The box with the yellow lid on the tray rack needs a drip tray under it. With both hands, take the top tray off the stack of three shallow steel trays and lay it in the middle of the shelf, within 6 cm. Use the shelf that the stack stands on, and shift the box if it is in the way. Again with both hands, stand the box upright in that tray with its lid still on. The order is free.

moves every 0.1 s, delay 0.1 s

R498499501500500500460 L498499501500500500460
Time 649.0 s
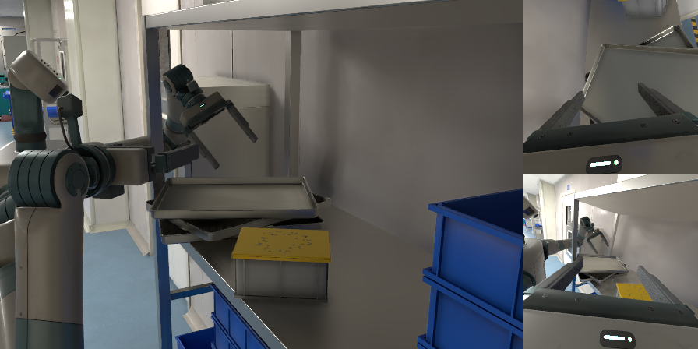C514 R452546462528507596596495473128e429624383 L479577603562573472426543448128e419585681

R501500501500500501460 L502499502499500499460
R505503503500500502460 L507498505498501498460
R514507505499500504460 L513496512496503497460
R523511508499500506460 L517492520493504495460
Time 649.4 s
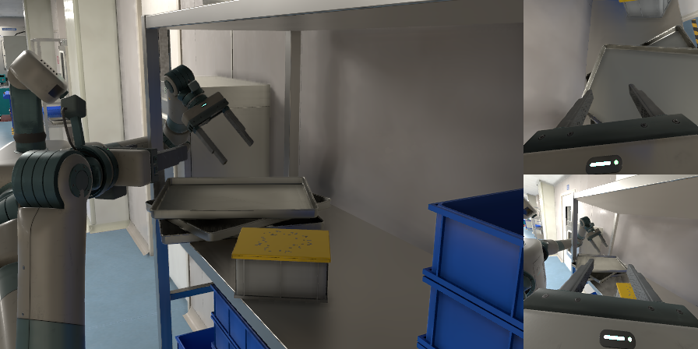C514 R454547463527508596596497473064e429624383 L480577603563572471426543448070e418586681

R534515511498500510460 L516487530491506492460
R542519515497500513461 L512480538490507489460
R548522516496501515500 L503473544490507487484
R550524516496502517500 L493466547491507486500
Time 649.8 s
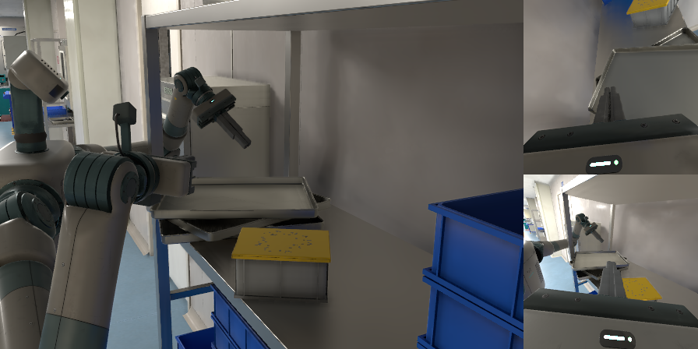C514 R467553467525514596596509473000e429624383 L486572614567562458427545449000e409593686

R550524515495504518500 L482460546493507486500
R548522513494506519500 L473456542495508486500
R543520511493508518500 L466454537496508487500
R537518508492510517500e507463493 L462453533497509489500
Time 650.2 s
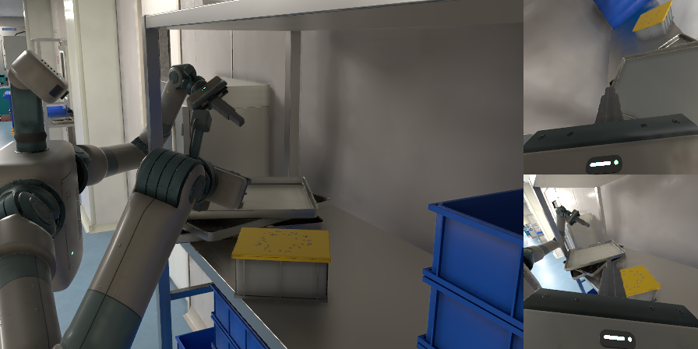C514 R486562473524526593590529468000e429615380 L480558631571545447430553452000e392596692

R530515506491512516500e510467497 L458453529497510490500
R525512504491514515500 L456454526497512490500e488495503
R519509503491515513500 L452457522497514490500e492497502
R514508501491516512500 L448460520496515490500e496497501
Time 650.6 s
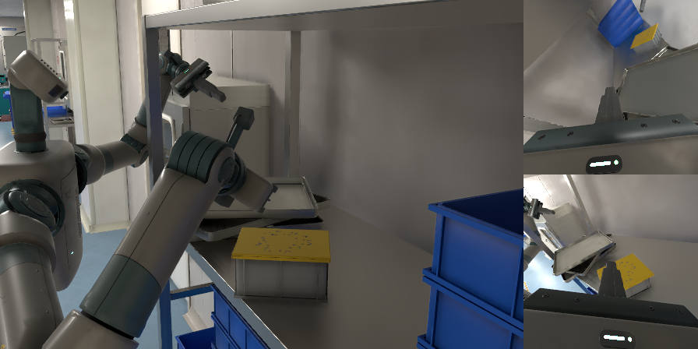C514 R497568475530541586577542452000e433603378 L465541641569534436432561459000e382594695

R510506499490517510500 L444462517496516491500e500498500
R507504497490518508500 L441465514496517492500e501496500
R504503496490519507500 L438469510496518492500
R503502495490520506500 L435473506495518493500
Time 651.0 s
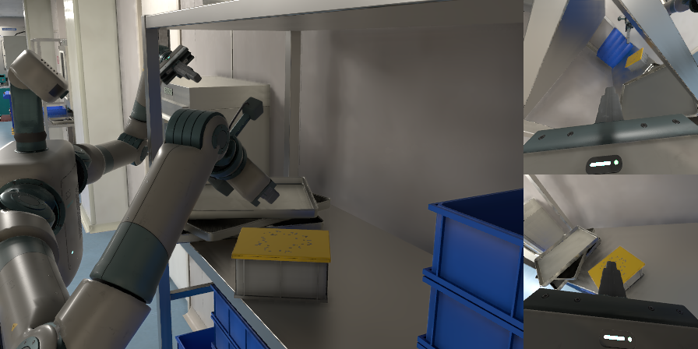C514 R501570475541556572560543432000e437595379 L445527648558523422432567469000e380593695

R503501495491520504500 L434476501494519495500
R502501495491520503500 L433478496494519497500
R502502494491519503500 L433479490494519499500
R501502494491519503500 L434479482494519500500
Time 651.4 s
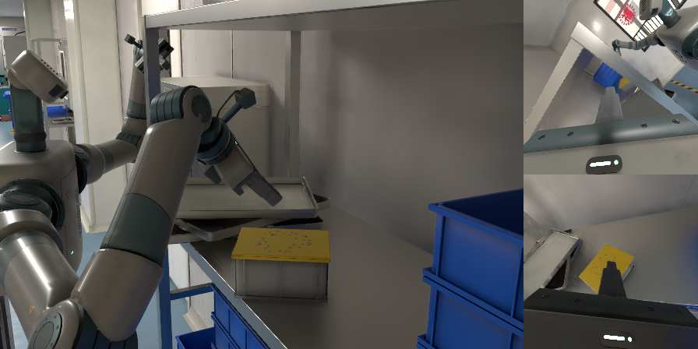C514 R502571473554566553538537415000e443589383 L421518649540513409431570480000e379592695

R501501494492517502500 L437478474493518500500
R500500495493515501500e517483514 L440476468493518501500
R500500496495511501500e510483509 L444474462493517501500
R499499496497508500500e504485505 L447472458493516502500
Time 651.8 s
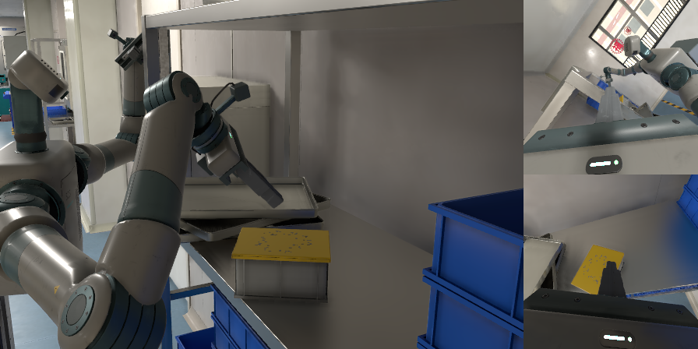C514 R503572472561571534518529406000e451583388 L398510640519505402428569489000e380591695

R499499497498505500500e501490501 L451472454493515502500
L454473453493515502500
L460476457494514503500
L467480463495511503500
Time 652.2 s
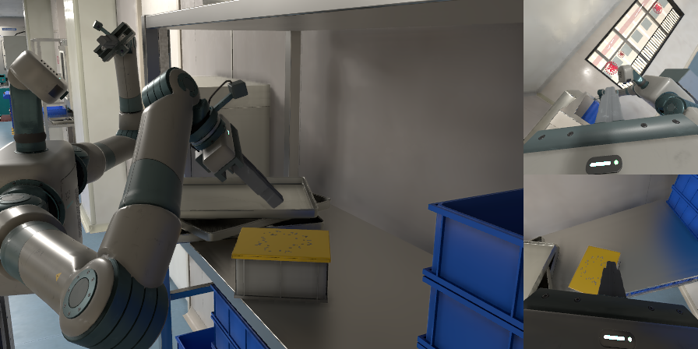C514 R503571471563572528512527404000e452578389 L381500624501496400426567497000e381587695

L476485471496508503500
L483489479496506502500
L489493488
hold
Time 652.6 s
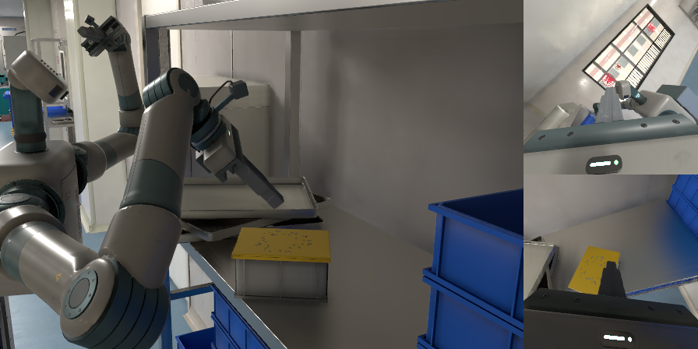C514 R503572471563572528512527404000e452578389 L373495615491492401424565501000e383584695

L498499497500501500500
hold
hold
hold
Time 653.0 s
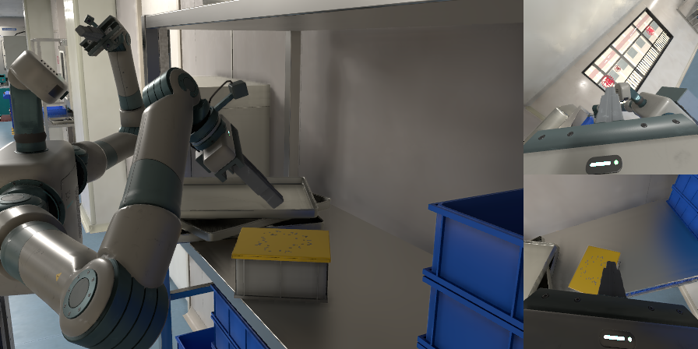C514 R503572471563572528512527404000e452578389 L372495614490491401424565502000e384584695

L498499499
R498499499
R497499498
hold
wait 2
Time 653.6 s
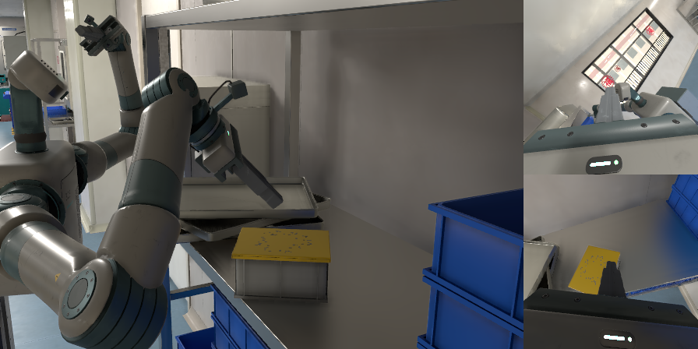C514 R503572471563572528512527404000e451578389 L372495614490491401424565502000e384584695

hold
R498502499 L499502499
R498508500e501511501 L498509499e500511500
R498517500e502520501 L498518499e500520500
R499526499e501528501 L498526499e500528500
